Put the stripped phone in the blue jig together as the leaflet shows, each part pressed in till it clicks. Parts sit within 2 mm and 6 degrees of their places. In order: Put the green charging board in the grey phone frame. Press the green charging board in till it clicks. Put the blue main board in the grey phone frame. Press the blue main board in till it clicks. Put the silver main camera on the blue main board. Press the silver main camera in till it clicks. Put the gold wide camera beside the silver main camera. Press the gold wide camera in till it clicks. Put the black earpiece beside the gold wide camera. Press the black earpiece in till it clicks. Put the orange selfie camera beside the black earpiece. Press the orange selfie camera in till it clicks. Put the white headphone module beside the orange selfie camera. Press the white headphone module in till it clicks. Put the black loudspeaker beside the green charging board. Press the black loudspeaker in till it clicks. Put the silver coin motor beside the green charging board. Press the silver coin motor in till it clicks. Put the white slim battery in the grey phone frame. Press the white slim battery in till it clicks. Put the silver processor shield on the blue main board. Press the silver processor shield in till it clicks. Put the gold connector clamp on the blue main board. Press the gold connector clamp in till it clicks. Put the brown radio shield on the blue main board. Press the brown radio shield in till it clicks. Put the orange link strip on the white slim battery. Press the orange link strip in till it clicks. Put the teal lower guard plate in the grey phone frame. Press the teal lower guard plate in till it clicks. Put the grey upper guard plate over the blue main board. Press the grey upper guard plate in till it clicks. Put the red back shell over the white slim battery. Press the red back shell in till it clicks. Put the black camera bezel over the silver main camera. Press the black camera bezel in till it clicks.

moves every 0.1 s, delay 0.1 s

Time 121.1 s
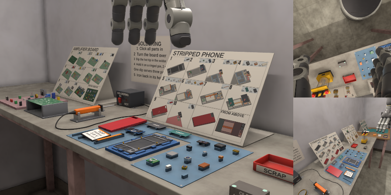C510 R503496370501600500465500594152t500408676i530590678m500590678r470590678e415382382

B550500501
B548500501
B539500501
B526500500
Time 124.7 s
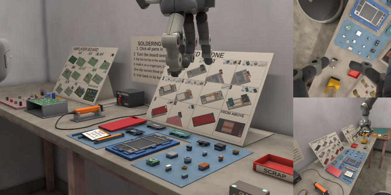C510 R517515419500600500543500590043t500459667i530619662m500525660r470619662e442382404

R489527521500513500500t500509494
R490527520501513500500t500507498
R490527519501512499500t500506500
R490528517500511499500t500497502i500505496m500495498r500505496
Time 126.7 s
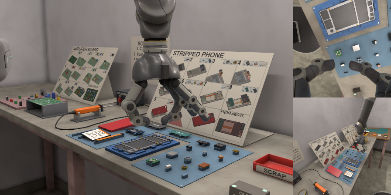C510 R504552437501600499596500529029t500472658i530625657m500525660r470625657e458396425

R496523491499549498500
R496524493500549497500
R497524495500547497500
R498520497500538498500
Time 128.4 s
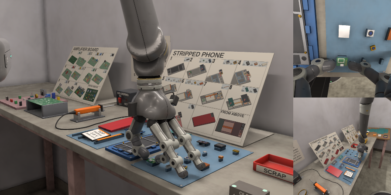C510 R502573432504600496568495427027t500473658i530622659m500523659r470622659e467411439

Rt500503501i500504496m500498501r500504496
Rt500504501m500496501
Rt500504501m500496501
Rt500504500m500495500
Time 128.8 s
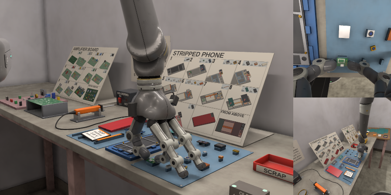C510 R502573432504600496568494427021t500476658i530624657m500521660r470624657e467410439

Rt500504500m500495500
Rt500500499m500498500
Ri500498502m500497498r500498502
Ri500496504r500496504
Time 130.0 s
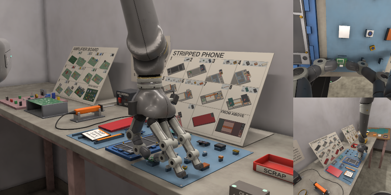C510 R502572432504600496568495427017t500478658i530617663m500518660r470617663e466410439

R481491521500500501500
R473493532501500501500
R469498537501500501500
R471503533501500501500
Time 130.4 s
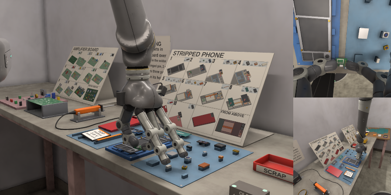C510 R495568441503600497568496427017t500478658i530616664m500518660r470616664e458406444

R478506526
R488505514
R496501504
hold
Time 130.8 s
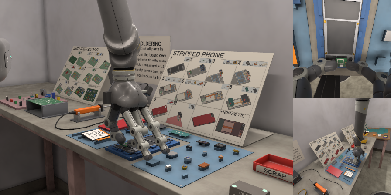C510 R485570453502600497568497427017t500478658i530616664m500518660r470616664e452407451

hold
R500503499500501501500
R500505499
R500504499
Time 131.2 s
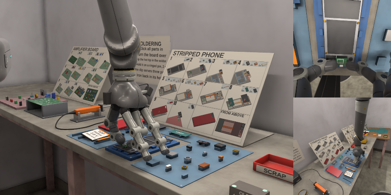C510 R485570452501600498568497426017t500478658i530616664m500518660r470616664e452407451

R500502500t500501499m500498499
R500501500t500501500m500499500
Rt500499500m500501500
Rt500498500m500502500
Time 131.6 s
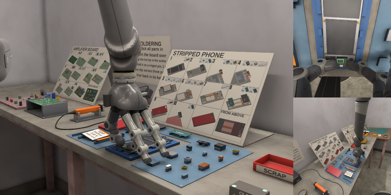C510 R485571452501600498568497426017t500478658i530616664m500518660r470616664e454408451

Rt500496500m500504500
hold
Rt500497500
Rt500498500
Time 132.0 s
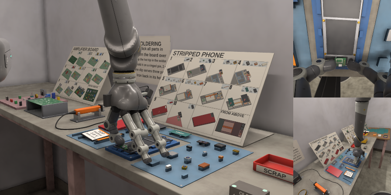C510 R485571452501600498568497426024t500474658i530616664m500521660r470616664e454408451

R500499500t500500499i500503497m500502500r500503497
R500494500t500501500i500506495m500501500r500506495
R501489498500500499500i500507494r500507494
R508492492497500497500i500506495r500506495
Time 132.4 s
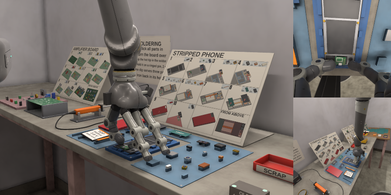C510 R485570452501600498568497426026t500474657i530618662m500523660r470618662e453407451

R514499486494500495500
R511506490i500502498r500502498
R504509496498500498500
R501511499
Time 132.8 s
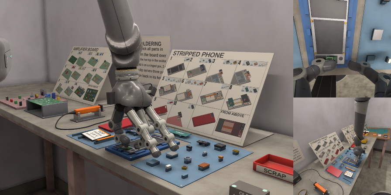C510 R490570448506600492567490426025t500474658i530624657m500523660r470624657e450408454

R499513500
R500512499
hold
Rt500495507
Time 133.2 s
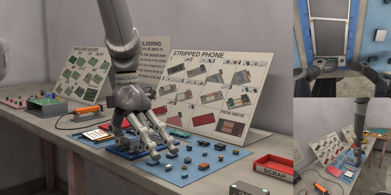C510 R489572448506600493567490427021t500478652i530624657m500523660r470624657e452410455

Rt500495508
R501509498t500494509
R501511498t500493509
R501512498t500492510
Rt500491511
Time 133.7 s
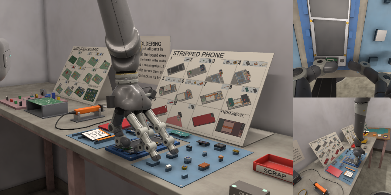C510 R489572449506600493567491427021t500478653i530624657m500523660r470624657e452410454

Rt500490512
R502513497t500489513
Rt500488513
R501511497t500487513
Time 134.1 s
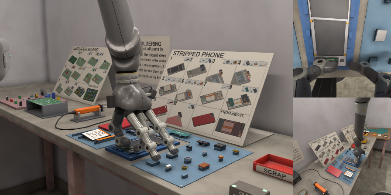C510 R489571449506600494567491427021t500479654i530624657m500523660r470624657e453410454

R501502498t500486514
R501494498t500486513
R499493500t500487510
R498494501499500499500t500490505
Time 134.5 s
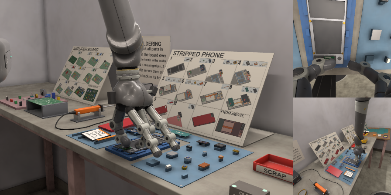C510 R490569448506600493567491426026t500473663i530624657m500523660r470624657e450408453

R495495504500500500500t500495501
R493495508501500501500t500503496
R490497510501500501500t500508492
R490500510501500501500t500509492
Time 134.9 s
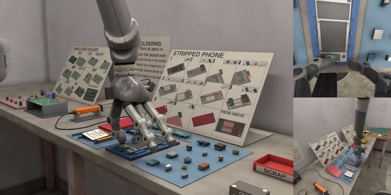C510 R487566450506600494567492426033t500467665i530624657m500523660r470624657e447406454

R494501506
hold
hold
R497500502502500502500t500499499m500502499
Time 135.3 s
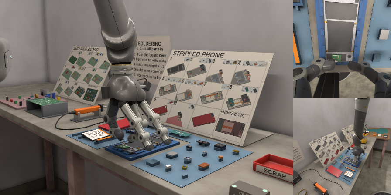C510 R485566453505600494567493426026t500474659i530624657m500523660r470624657e445406455

R494500505503501503500
R494502504503501503500m500502500
R495505504503501503500
hold
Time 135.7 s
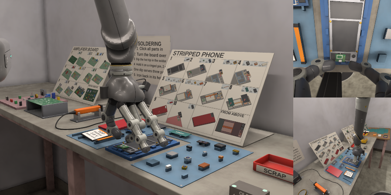C510 R483567454501600498567498426028t500473658i530624657m500525660r470624657e448405452

R500501500501500501500
hold
hold
R500505500t500501500m500499500
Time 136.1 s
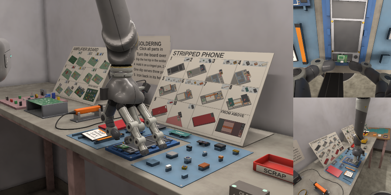C510 R482568455500600500567500425029t500473658i530624657m500525660r470624657e450405450

R499510500500501500500
R500510500t500502500i500498502m500498499r500498502
R500506500t500501500i500501500m500499500r500501500
R500502500i500498502m500498499r500498502
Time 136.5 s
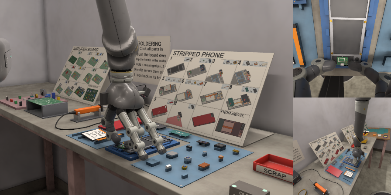C510 R482571455500600499566500425026t500474658i530624658m500524660r470624658e453407451

Ri500501499m500500501r500501499
Rt500503500m500496500
Rt500505500m500496500
Rm500495500
Rt500504500m500495500
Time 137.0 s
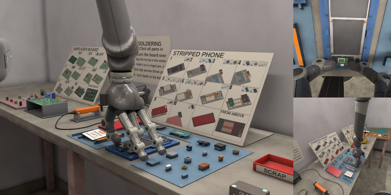C510 R482571455500600499566500425023t500475658i530624657m500522660r470624657e453408451

Rt500503500m500495500
Rt500503500m500495500
Rt500504500m500495500
Rt500504500m500495500
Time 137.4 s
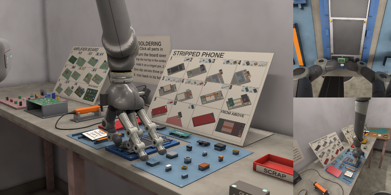C510 R482571455500600500566500425013t500480658i530625657m500516660r470625657e453408451

Rt500504500m500495500
Rt500500499m500499499
Ri500496503m500498498r500496503
R500501500i500495505r500495505
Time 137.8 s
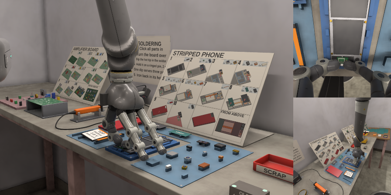C510 R482571455500600500566500425007t500482659i530625657m500512661r470625657e453408451

Rt500502499i500495504m500497499r500495504
Ri500495504r500495504
hold
Rm500498499
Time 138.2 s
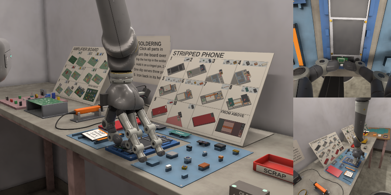C510 R482571455500600500566500425007t500481658i530620661m500512660r470620661e453408451

R500499500t500501500i500501500m500499500r500501500
R500498500t500499500i500502499m500501500r500502499
R500496499t500498500m500502500
R500495499t500496500m500504500
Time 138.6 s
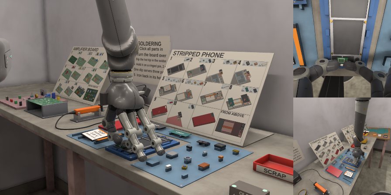C510 R482571455500600500566500425008t500481658i530620661m500513660r470620661e453407451

R500493500t500490500i500502498m500511500r500502498e492496501
R500493500t500492500i500505496m500511500r500505496e491495501
R499495500t500495500e495497501
Re499499501
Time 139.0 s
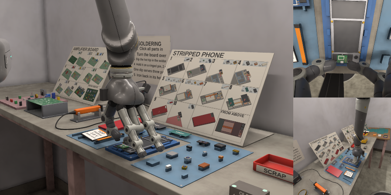C510 R482568455500600500566500425026t500474658i530619662m500523660r470619662e450406451

Ri500505496r500505496
hold
hold
R501500501
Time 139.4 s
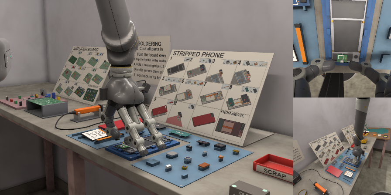C510 R482568455500600500566500425029t500473658i530624658m500525660r470624658e450405451

R502500501500499500500
R502501501
hold
R501501501
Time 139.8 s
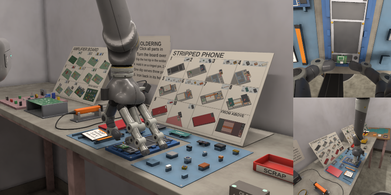C510 R483568455500600499567500425029t500473658i530625657m500525660r470625657e450406451

hold
R500500500
hold
R500500500t500501499m500499499
R500505500500499500500t500501500m500499500
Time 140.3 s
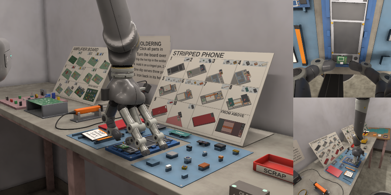C510 R483568455500600499567500425029t500473658i530625657m500525660r470625657e450406452

R500509500m500499500
R500509499500499500500t500502499i500497502m500498499r500497502
R500506499t500499500i500500499m500499500r500500499
Rt500501500i500501499r500501499
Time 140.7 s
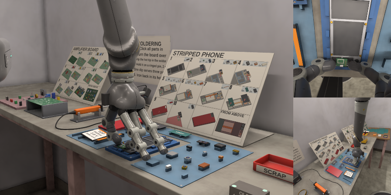C510 R483571455500600499568500426027t500474658i530624658m500524660r470624658e453408452

hold
R500500500t500504500m500496500
Rt500505500m500495500
Rm500495500
Rt500504500m500495500
